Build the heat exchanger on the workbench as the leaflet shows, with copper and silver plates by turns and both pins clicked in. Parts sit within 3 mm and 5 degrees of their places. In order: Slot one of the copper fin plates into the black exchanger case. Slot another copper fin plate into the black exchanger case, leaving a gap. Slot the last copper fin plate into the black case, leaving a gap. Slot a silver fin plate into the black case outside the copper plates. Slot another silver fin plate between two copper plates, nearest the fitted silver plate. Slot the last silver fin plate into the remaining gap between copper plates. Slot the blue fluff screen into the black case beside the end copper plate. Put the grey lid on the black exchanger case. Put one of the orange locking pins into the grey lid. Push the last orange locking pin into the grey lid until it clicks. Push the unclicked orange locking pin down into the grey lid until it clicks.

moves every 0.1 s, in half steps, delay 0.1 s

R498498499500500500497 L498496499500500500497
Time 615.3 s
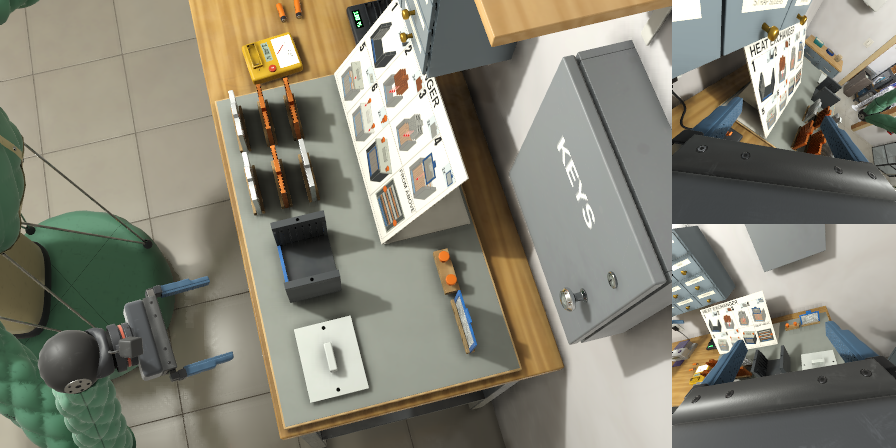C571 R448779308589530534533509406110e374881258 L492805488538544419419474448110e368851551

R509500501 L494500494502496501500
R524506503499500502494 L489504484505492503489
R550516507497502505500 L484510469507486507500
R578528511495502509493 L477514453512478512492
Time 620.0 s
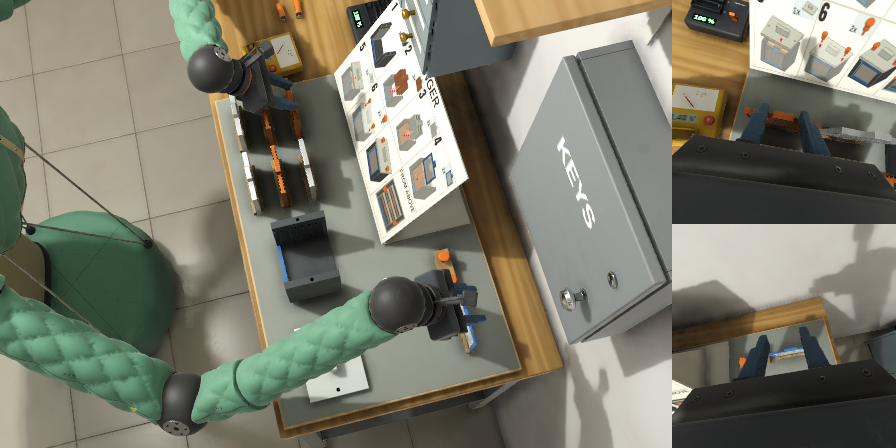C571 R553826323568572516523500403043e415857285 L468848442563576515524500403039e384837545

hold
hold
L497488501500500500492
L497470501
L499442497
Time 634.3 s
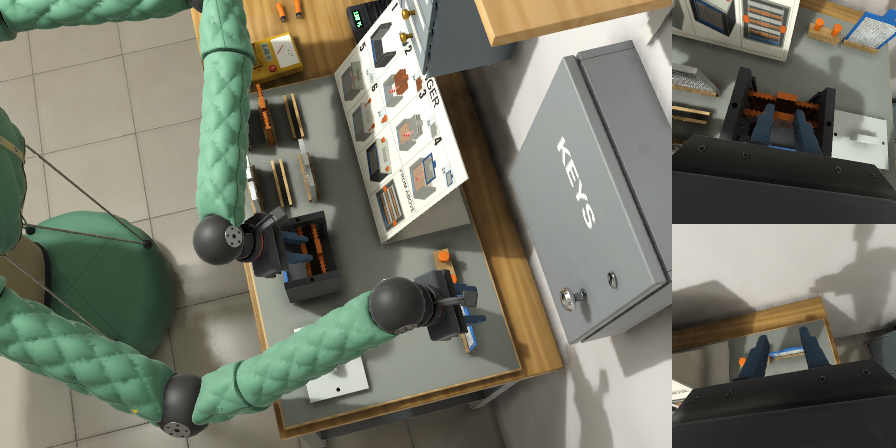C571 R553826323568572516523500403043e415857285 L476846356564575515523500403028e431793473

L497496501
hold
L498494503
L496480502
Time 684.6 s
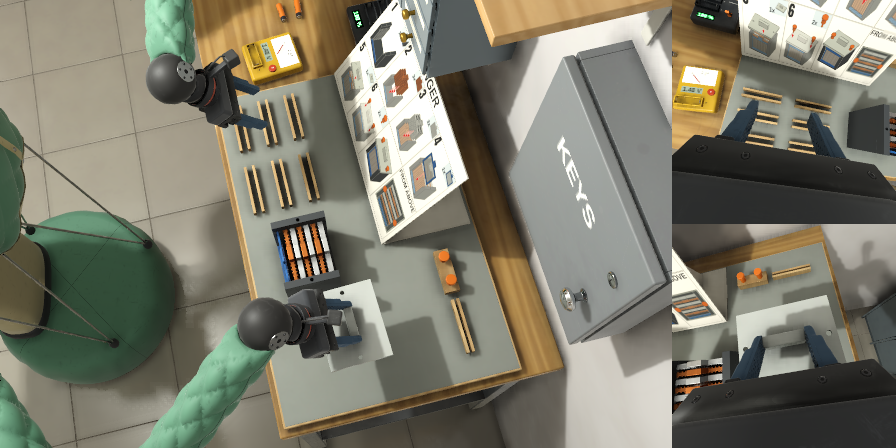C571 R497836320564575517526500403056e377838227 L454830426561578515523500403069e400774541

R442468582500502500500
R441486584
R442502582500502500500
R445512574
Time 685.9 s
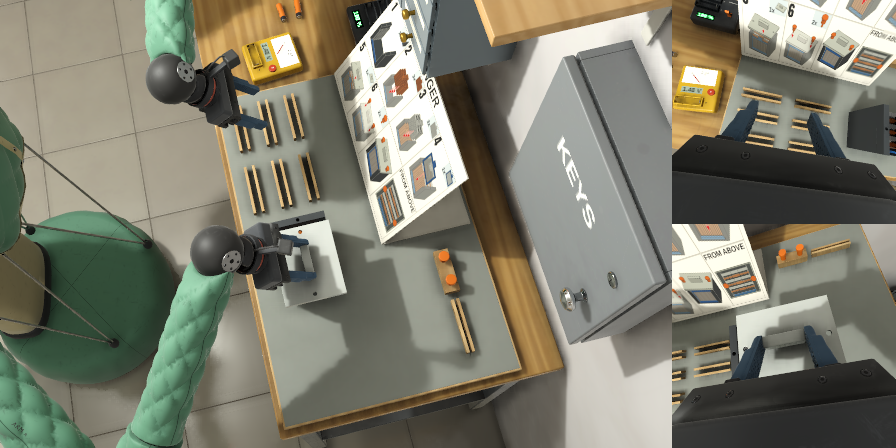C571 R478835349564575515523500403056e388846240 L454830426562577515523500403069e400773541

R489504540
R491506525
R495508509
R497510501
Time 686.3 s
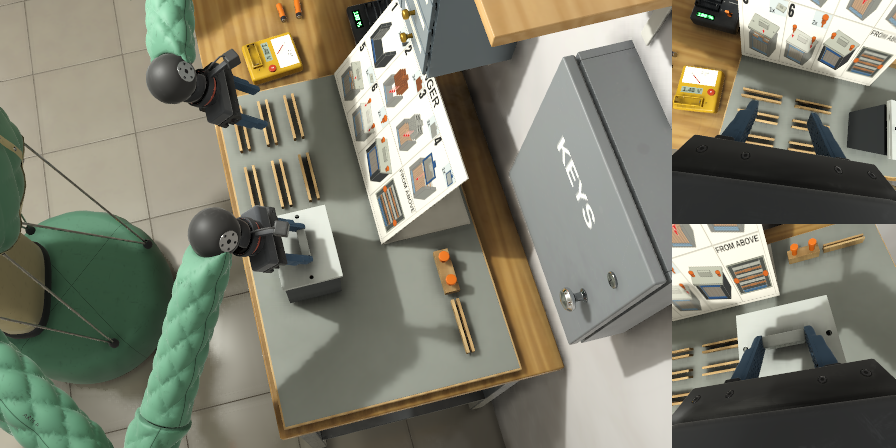C571 R476837356564575515523500403056e392850246 L454830426561578514523500403069e400773541

R497510501
R497508501
R497506501
R496502502
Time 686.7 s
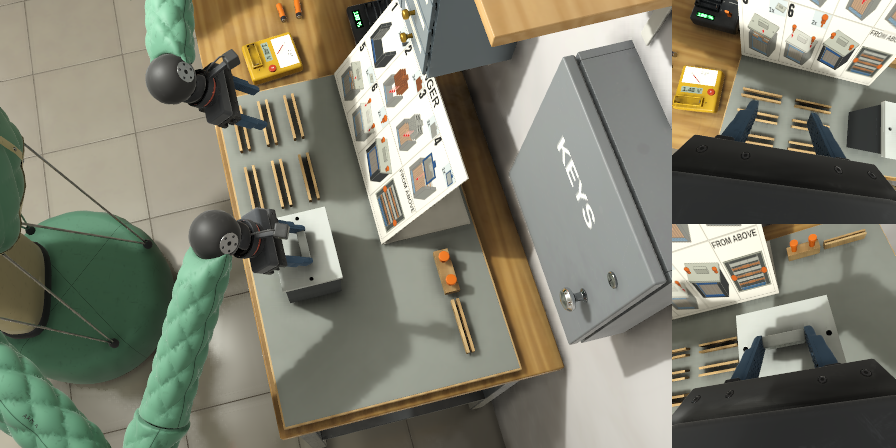C571 R476840356564575515523500403056e391851245 L454830426562577515523500403069e400773541

hold
hold
R499498502500500500515
hold
hold
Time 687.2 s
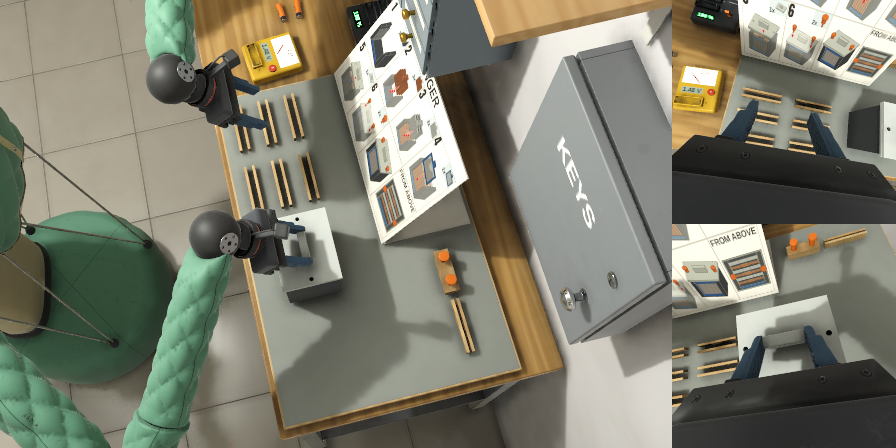C571 R476840356564575515523499403056e391851245 L454830426561578515523500403069e400773541

R499494502
R496480502
R499464502500500500476
R509444501
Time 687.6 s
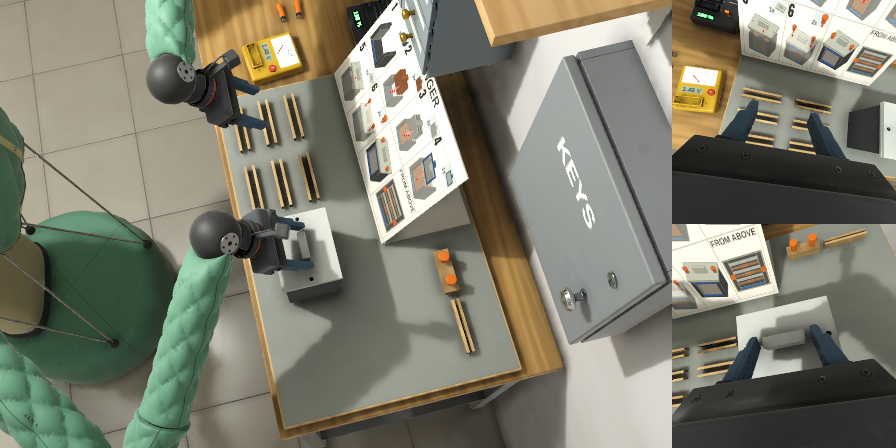C571 R476839356564575515523499403071e391850245 L454830426561578515523500403069e400773541

R525434497500500500467
R555460494501502498500
R583496490499504497500
R594518488499504497500
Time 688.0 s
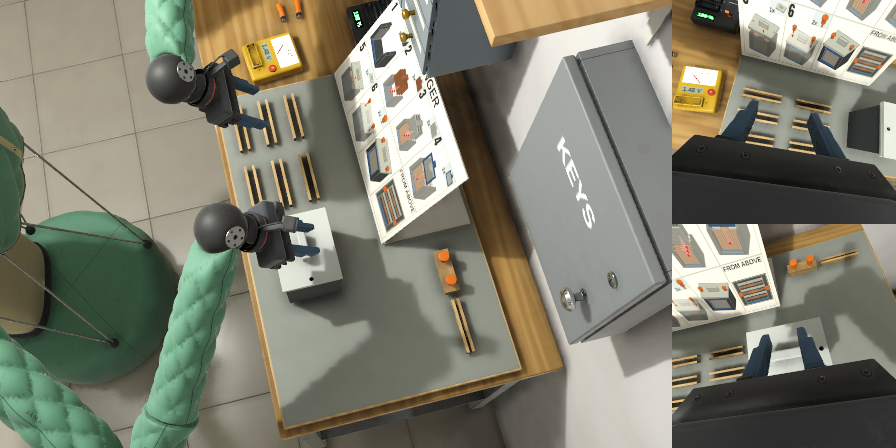C571 R483829355565575515522500403036e397846248 L453830426562577515523500403069e400773541

R598520485499504497500
R600518486501504498500
R597518487502504497500
R596518486500504496500
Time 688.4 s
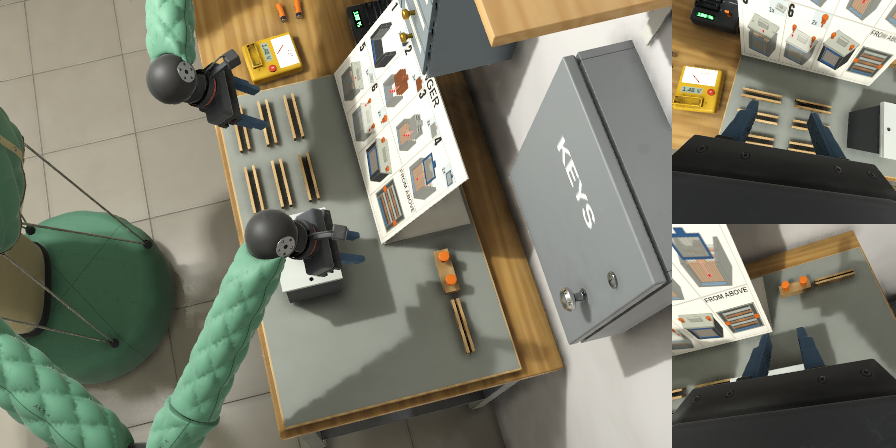C571 R504833352565574513519500402036e401846253 L454830426561578515523500403069e400773541

R598520485
R600518486499504497500
R598520485500504496500
R597522487500504496500
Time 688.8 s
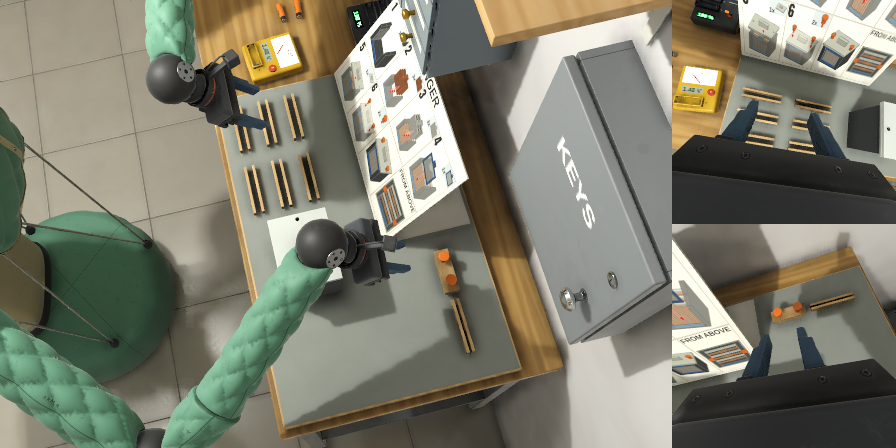C571 R525838349567574511517500401036e407846259 L454830426562577515523500403069e400773541

R593528487499504497500
R575546492499504497500
R549564493
R525560494
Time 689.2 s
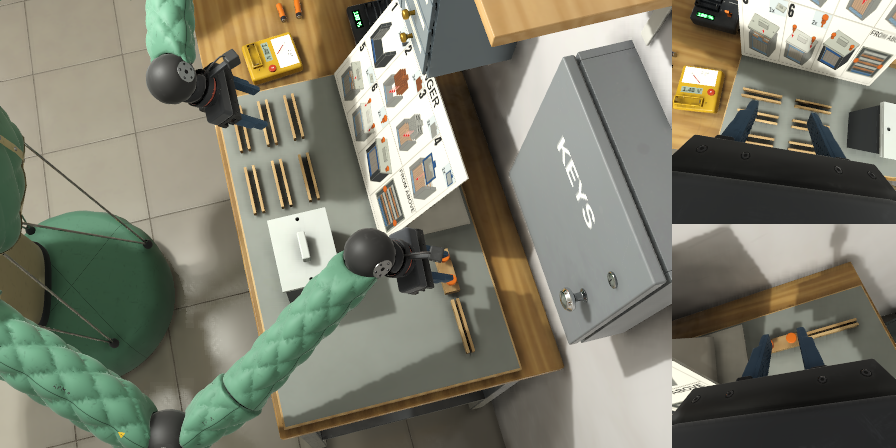C571 R545845346568573510514500401036e412846267 L454830426561578515523500403069e400773541

R507542497
R496520502
R496504502
hold
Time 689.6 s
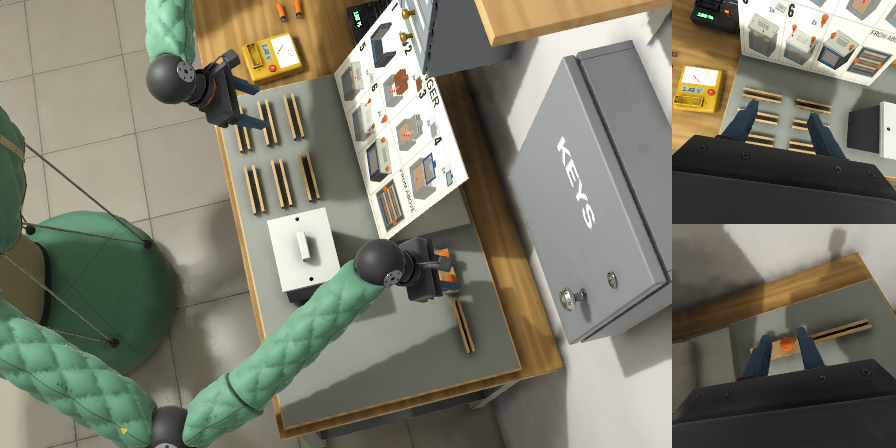C571 R548856345569572509514500401036e411849269 L454830426562577515523500403069e400773541

hold
R499514502
R501530503
R499538502
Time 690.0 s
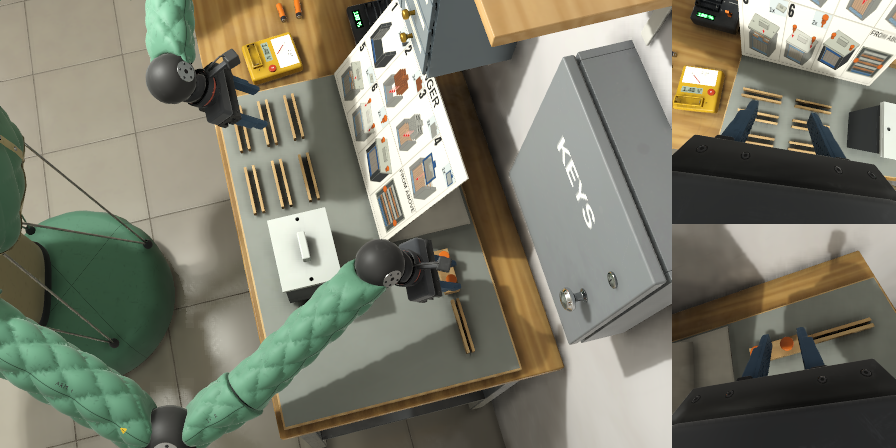C571 R548858345569572509514500401036e411850269 L454830426562578515523500403069e400773541

R497534501
R497520501
hold
hold
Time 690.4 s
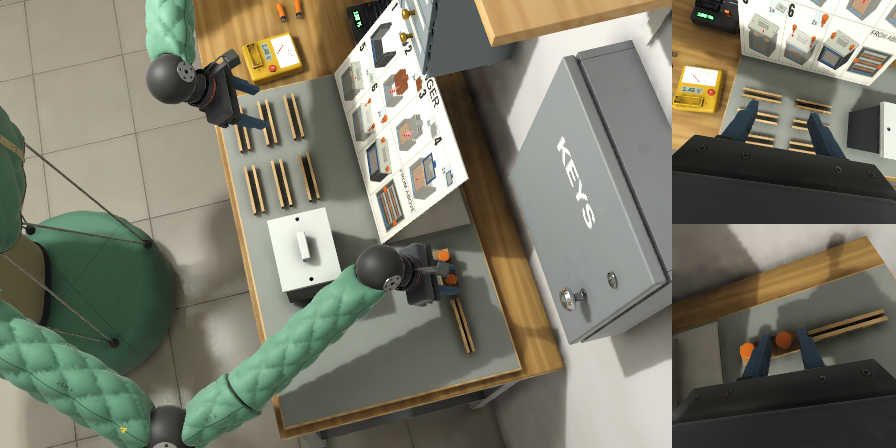C571 R549864345569572509514500401036e409853269 L454830426562577515523500403069e400773541

hold
R497496501500500500464
hold
hold
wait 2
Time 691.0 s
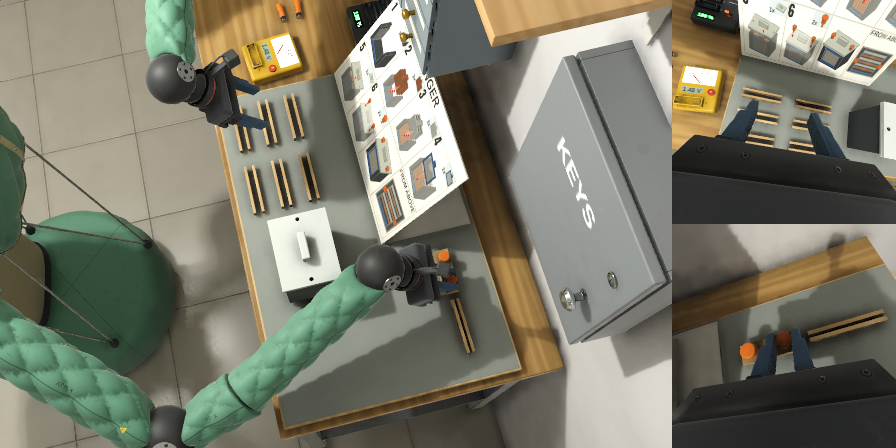C571 R549864345569572509514500401021e409853269 L454830426561578515523500403069e400773541

hold
R499492502
R499478502
R496458502
R491428504
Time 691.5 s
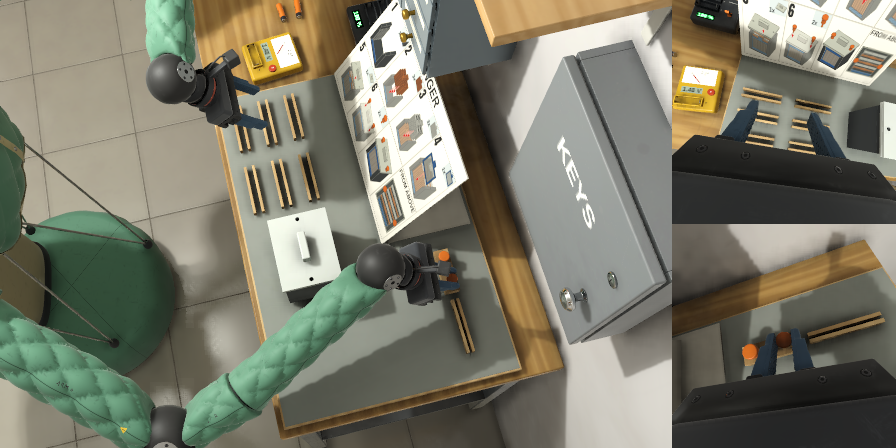C571 R549862345569572509514500401020e410852269 L454830426561578515523500403069e400773541

R484404507
R473394509
R461396514
R442412521
